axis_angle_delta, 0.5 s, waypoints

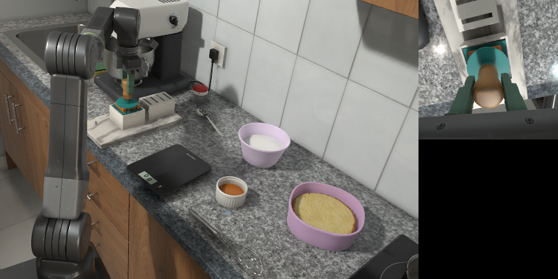R 402 413 153, 0 0 -100, 1 -100 0, 34. Base. Camera -104 -773 808, 50 68 -55, 84 -53 11

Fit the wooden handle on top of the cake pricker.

position: 0.0 0.0 -0.1; rotation: 0.00 0.00 -1.00 59.1; gripper: 2.5
base: 0.0 0.0 0.0
